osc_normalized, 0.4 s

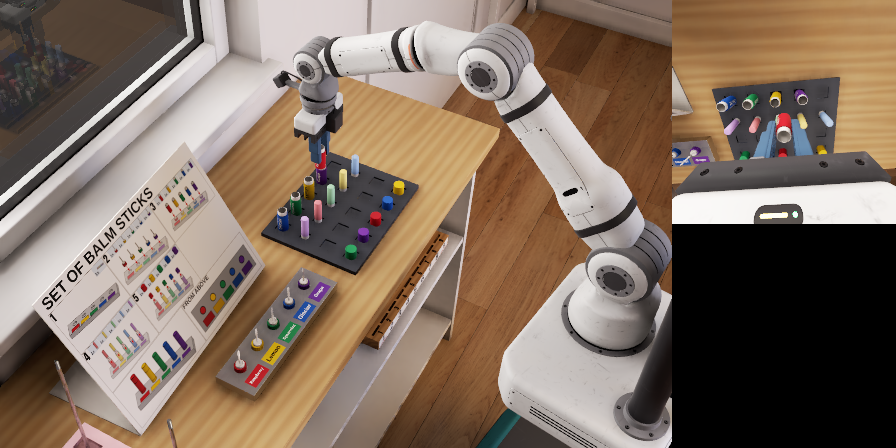R 689 45 926, -1 -1 -100, 16 -99 0, 21. Camera -201 1101 2148, 44 -54 -72, -78 -63 0

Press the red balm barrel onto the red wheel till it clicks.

[-0.224, 0.543, 0.047, 0.000, 0.000, 0.000, 1.00]
